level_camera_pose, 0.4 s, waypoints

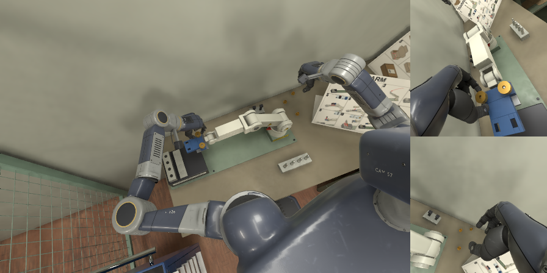R 305 701 510, 0 100 1, -18 -1 98, 19, tips 14 23 124, 15 71 126, 7 43 74, -9 40 66, -22 39 59. L -133 782 354, -1 100 -1, -88 -1 -47, 16, tips 17 -25 124, 15 -68 125, 6 -44 68, -10 -40 60, -22 -40 54. Base. Camera 1065, -12 91 40, 99 13 0
R576675378500600501482499598019t500500500i500500500m500500500r500500500l500500500 L467696339499600499412499453016t500500500i500500500m500500500r500500500l500500500 B500500500

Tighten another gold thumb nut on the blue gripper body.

Rm499500500l500500499 L467695339500600500461500408018t499501500i500499500m500500503r500500504l500500502
